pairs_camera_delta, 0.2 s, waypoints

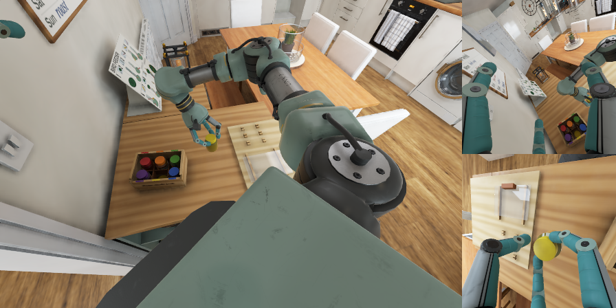R -72 -65 675, 48 61 63, -85 16 50, 39, tips 0 -24 145, 26 13 146, -26 13 146. L -232 -207 176, 10 -63 77, 99 13 -2, 142, tips 0 82 147, 71 -41 147, -71 -41 147. Base. Head -47 54. Camera 681, 0 -59 -81

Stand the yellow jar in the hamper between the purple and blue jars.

R: position x=-101 y=+41 z=-26 rotation rx=+0.1 ry=+7.6 rz=+10.9 grip=-14 thumb thumb_x=+0 thumb_y=-1 thumb_z=+0 index index_x=-7 index_y=-2 index_z=-2 middle middle_x=+7 middle_y=-1 middle_z=-2 | L: position x=+0 y=+0 z=+0 | base forward=+0 left=+0 turn_left=+0.0 | head pan=+0.1 tilt=+0.0
